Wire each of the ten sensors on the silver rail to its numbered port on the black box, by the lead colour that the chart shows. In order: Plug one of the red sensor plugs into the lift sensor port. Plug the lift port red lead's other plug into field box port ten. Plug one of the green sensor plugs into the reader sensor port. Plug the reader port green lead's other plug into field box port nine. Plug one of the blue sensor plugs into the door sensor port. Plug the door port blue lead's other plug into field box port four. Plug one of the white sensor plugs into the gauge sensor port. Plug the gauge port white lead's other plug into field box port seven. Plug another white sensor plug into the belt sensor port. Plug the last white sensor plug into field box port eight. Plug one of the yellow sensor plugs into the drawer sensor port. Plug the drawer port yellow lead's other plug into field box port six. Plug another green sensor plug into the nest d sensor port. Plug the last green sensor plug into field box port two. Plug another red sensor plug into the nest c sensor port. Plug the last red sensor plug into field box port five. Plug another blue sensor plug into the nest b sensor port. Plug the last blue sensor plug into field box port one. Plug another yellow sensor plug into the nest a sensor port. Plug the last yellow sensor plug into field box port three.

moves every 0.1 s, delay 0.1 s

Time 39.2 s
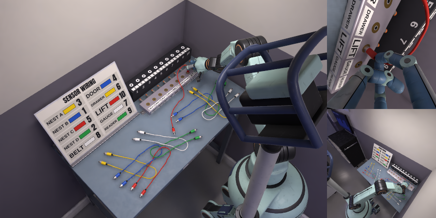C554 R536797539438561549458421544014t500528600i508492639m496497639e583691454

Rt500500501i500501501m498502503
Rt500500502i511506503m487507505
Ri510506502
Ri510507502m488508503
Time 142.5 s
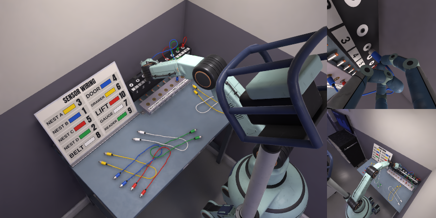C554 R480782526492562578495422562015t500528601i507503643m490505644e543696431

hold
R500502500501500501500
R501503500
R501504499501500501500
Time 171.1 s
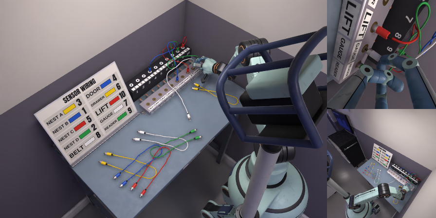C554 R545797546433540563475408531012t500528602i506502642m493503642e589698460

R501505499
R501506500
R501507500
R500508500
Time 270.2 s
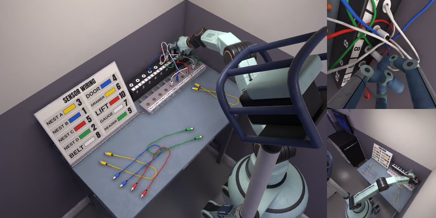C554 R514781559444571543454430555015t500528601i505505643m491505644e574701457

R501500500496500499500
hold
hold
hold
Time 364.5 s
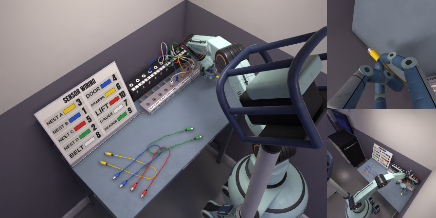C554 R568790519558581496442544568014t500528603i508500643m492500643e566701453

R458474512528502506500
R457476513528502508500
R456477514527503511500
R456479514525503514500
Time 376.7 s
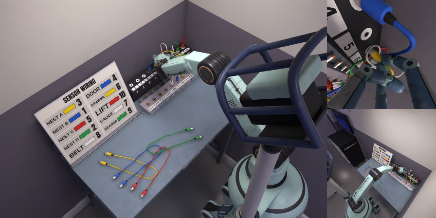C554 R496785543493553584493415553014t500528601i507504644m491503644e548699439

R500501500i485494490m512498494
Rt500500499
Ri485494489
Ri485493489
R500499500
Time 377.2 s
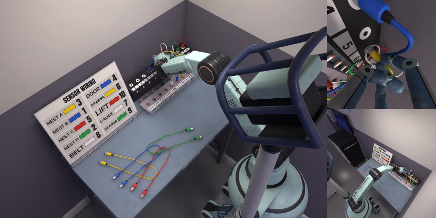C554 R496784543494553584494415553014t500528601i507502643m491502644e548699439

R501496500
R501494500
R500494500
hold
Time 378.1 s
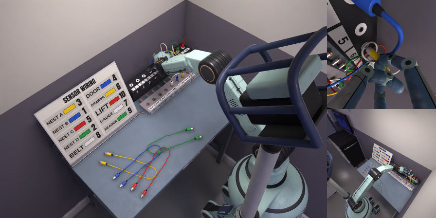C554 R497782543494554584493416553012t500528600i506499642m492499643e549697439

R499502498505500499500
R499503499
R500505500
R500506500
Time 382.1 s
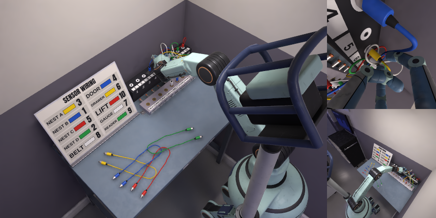C554 R496784542494548587492413548028t500528602i517508646m483508646e547699439

hold
Ri499500500
Rt500500501
Rt500500502
hold
R500499498
R501495488
R502490475500499498500
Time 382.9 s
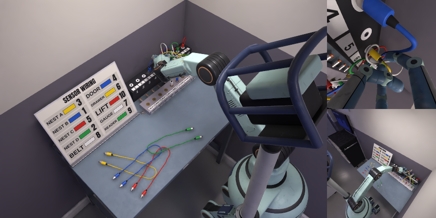C554 R496784542494548587492413548026t500528602i515508647m485509646e547699439

R503487462498497491500
R505488453496495483500
R507491449494494479500
R508496449492493477500
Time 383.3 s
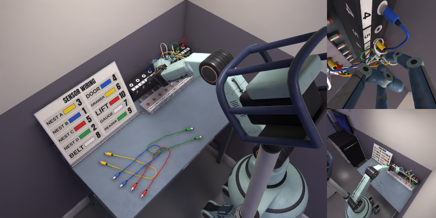C554 R498779526497551586479416549026t500528602i515508647m485509646e549689430

R509499449491492476500
R509501449490491476500
R510503449489490477500
R511504448489490477500
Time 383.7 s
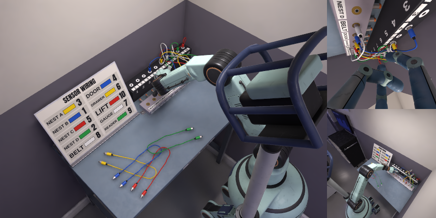C554 R502778507504559581450431553026t500528602i515508647m485509646e550680420

R511505449488489477500
R511506449487488477500
R512507450487488477500
R512508451486487477500
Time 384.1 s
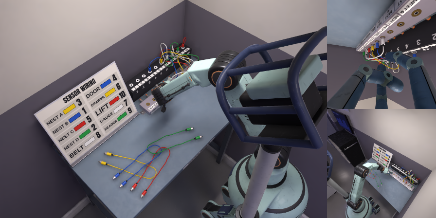C554 R507781481514569571420466549026t500528602i515508647m485509646e552674411

R512508453485487478500
R513509453485487478500
R513510455484487479500
R513511457483487479500
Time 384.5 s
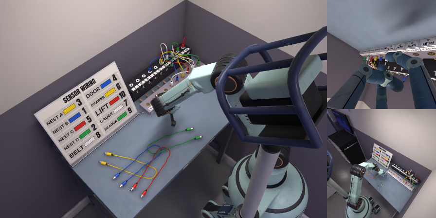C554 R513784463523575562407499536026t500528602i515508647m485509646e552671405

R513512459483487479500
R514513461482487480500
R514514464481488481500
R515516467480489481500
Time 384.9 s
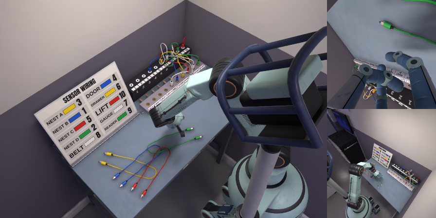C554 R520790442537579549408538510026t500528602i515508647m485509646e550672401

R516518472478491481500
R517520478478493482500
R516520488482497486500
R515519496487500491500
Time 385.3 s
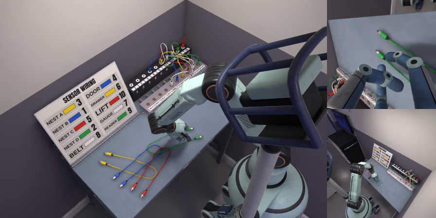C554 R528797429554578532423561482026t500528602i515508647m485509646e544677401

R513517501492500495500
R510513503
R506507501
R502502500
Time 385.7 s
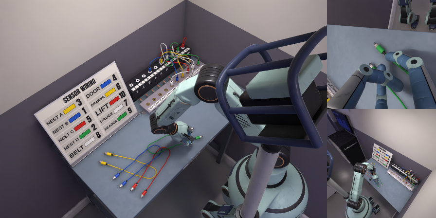C554 R534804429561576522429565473026t500528602i515508647m485509646e540682405

hold
hold
R502503501
R504507502500501500500
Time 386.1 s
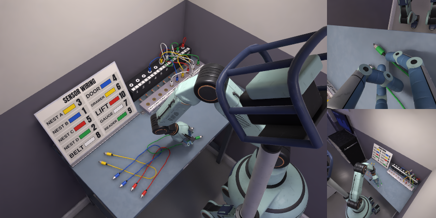C554 R534805429561576522428565473026t500528602i515508647m485509646e540682405

R505509503
R505509503500501501500
R506509503
R506508502
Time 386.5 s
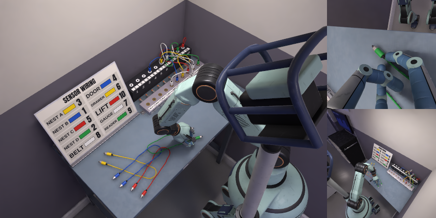C554 R536809430561577521428564474026t500528602i515508647m485509646e539684407

R504508501
R503507501
R502507501
R501506500i500501500m500500501
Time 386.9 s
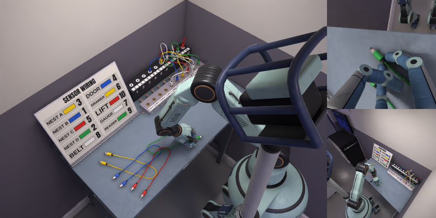C554 R538812431561577521428564475025t500528602i515507646m486508646e538686408

R500505500i501504501m499503502
Ri502509502m497507504
Ri502513504m497511505
Ri503517504m497514504
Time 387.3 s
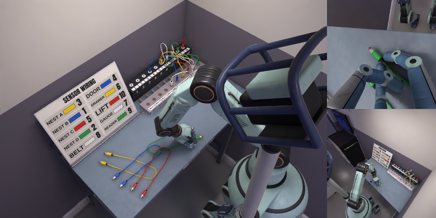C554 R538813431560577522428564475022t500528602i514504645m487504645e537686408

Ri490505501m509504500
Rt500500499i481495490m518494490
Ri482494490
Ri490498493m511496493
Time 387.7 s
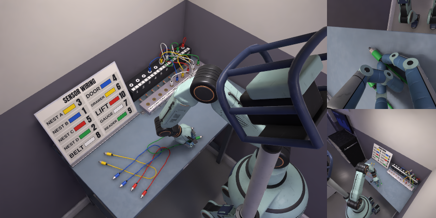C554 R538813431560577521428564474015t500528602i508503644m492503644e537686408

Ri490501495m512499494
Rt500500501
Ri489501495m512499494
hold
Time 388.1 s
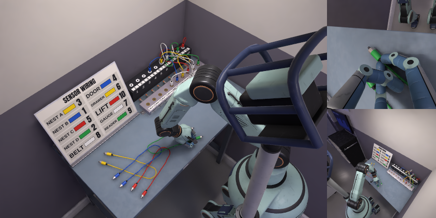C554 R538813431560577521428564474014t500528602i509502643m492502643e537687408

hold
hold
hold
hold
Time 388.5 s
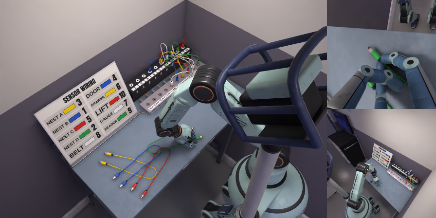C554 R538813431560577521428564474014t500528602i509502643m492502643e537687408

R495488500
R489475501
R486467501
R485461501
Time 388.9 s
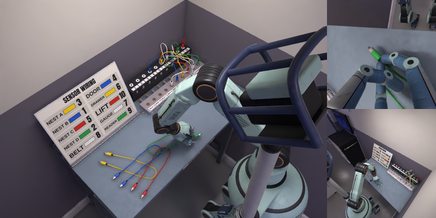C554 R535806431560577521427564474014t500528602i509503643m493502643e539684407

R483454501503497499500
R480447500506495498500
R478443500509494498500
R475441500510493498500
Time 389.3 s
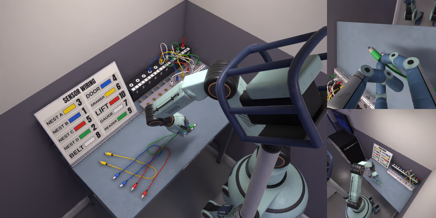C554 R527785431560575529429566475014t500528602i509503643m493503643e546675402

R472441500511492498500
R470441501513491497500
R470441501513491497500
R470442500513491497500
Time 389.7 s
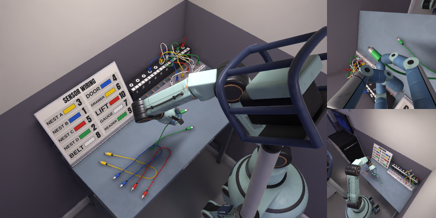C554 R515758432557567548434572478014t500528602i509503643m493503643e552669395

R471441500514490497500
R473441501514490497500
R476440500514491497500
R479439500514491497500
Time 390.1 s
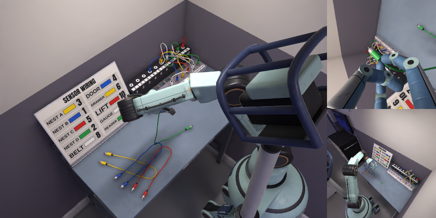C554 R503732432550554567439577483014t500528602i509503643m493503643e553668390

R482438500514490497500
R485437500514490498500
R489435501514490498500
R493435502513491498500
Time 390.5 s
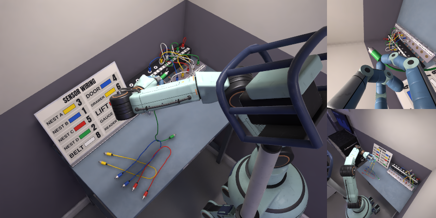C554 R496707432543541581442581489014t500528602i509503643m493503643e555666386

R498435504510494498500
R505437506507496498500
R512441509506496498500
R518448511506496499500
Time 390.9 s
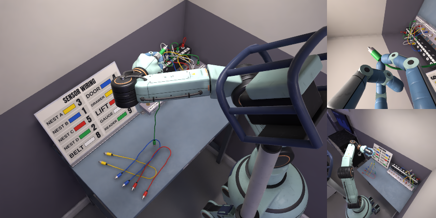C554 R496676435535528590445583496014t500528602i509503643m493503643e560663385

R523457513505497499500
R525466514504498499500
R526477514
R526485514
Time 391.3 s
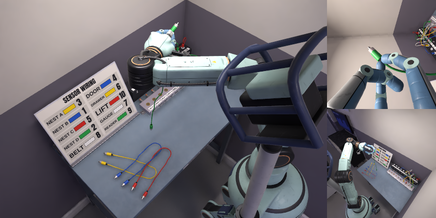C554 R506658441531522592446584498014t500528602i509503643m493503643e571658386

R526491515
R525496514
R524499514
R523500513
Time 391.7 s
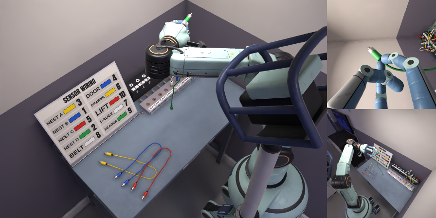C554 R518655447531521593446584499014t500528602i509503643m493503643e583654388

R522500511
R519500510
R511500506
hold
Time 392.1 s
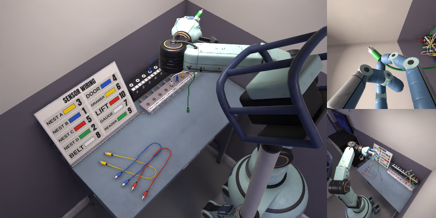C554 R527655452531521593446584499014t500528602i509503643m493503643e592653389

hold
hold
hold
hold
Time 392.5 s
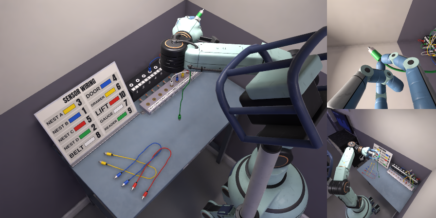C554 R527655452531521592446584499014t500528602i509503643m493503643e593653389

hold
hold
hold
hold
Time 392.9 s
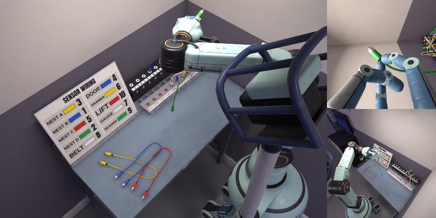C554 R527655452531521592446584499014t500528602i509503643m493503643e593653389

hold
hold
hold
hold
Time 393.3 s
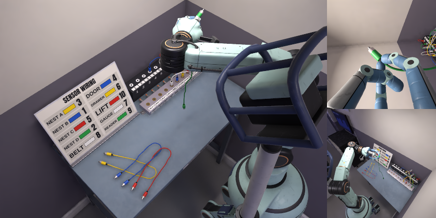C554 R527655452531521592446584499014t500528602i509503643m493503643e593653389

hold
hold
hold
hold
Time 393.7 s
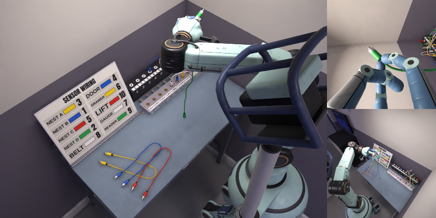C554 R527655452531521592446584499014t500528602i509503643m493503643e593653389

hold
hold
hold
hold
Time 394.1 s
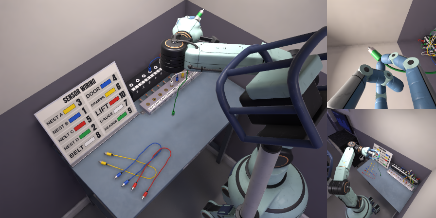C554 R527655452531521592446584499014t500528602i509503643m493503643e593653389

hold
hold
hold
hold
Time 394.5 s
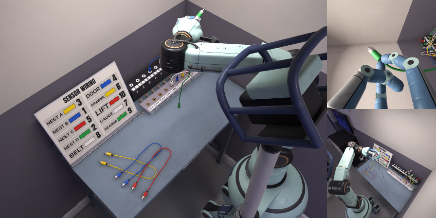C554 R527655452531521592446584499014t500528602i509503643m493503643e593653389

hold
hold
hold
hold
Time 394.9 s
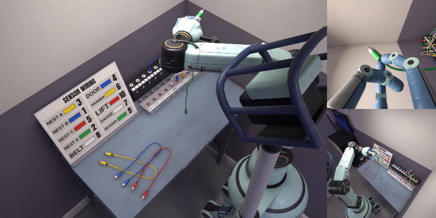C554 R527655452531521592446584499014t500528602i509503643m493503643e593653389

hold
hold
hold
hold
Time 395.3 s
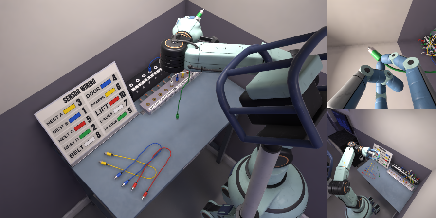C554 R527655452531521592446584499014t500528602i509503643m493503643e593653389

hold
hold
hold
hold
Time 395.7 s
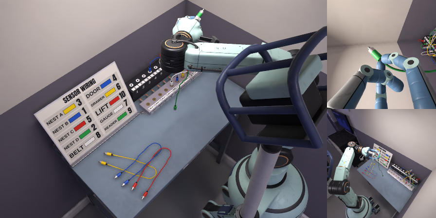C554 R527655452531521592446584499014t500528602i509503643m493503643e593653389

hold
hold
hold
hold
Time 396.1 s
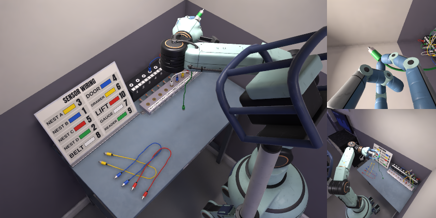C554 R527655452531521592446584499014t500528602i509503643m493503643e593653389

hold
hold
hold
hold
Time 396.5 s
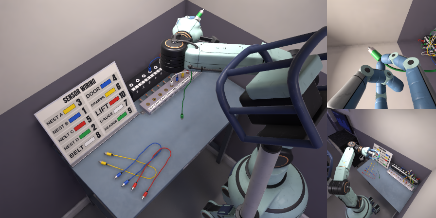C554 R527655452531521592446584499014t500528602i509503643m493503643e593653389

hold
hold
hold
hold
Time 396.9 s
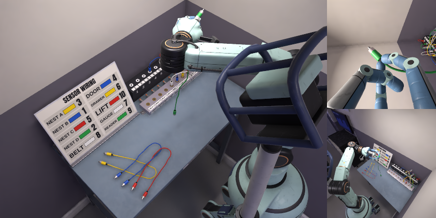C554 R527655452531521592446584499014t500528602i509503643m493503643e593653389

hold
hold
hold
hold
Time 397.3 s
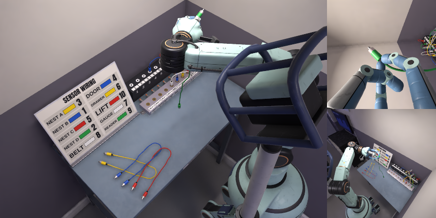C554 R527655452531521592446584499014t500528602i509503643m493503643e593653389

hold
hold
hold
hold
